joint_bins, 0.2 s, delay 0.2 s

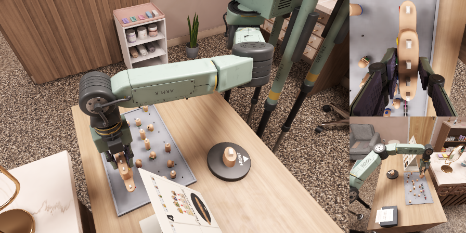R joints -57 108 94 70 72 92 81, 805 222 116, 1 0 -100, 100 -7 1, 29. Torso joints 610. Base. Camera 815 595 658, -30 -61 -74, -88 47 -3

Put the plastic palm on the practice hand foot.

99 134 118 157 120 128 138 3 128 128 128 128
